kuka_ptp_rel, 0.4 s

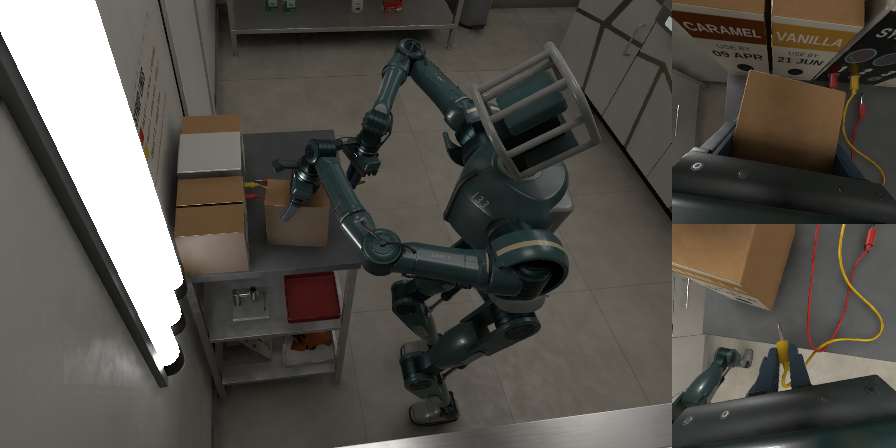R joints 110 61 -105 133 -93 76 46, 382 -197 118, 25 9 -96, 44 -90 3, 14. L joints 88 -8 -80 62 -118 88 64, 562 -111 131, 41 -3 -91, -7 -100 0, 95. Torso joints 389. Base. Camera 535 818 1178, -8 -63 -77, -100 5 5

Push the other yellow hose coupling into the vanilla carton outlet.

R: PTP_REL {A1 -4.31, A2 -14.54, A3 -1.79, A4 3.52, A5 -13.34, A6 3.73, A7 34.90}
R: GRIP(0.0)
L: GRIP(85.0)
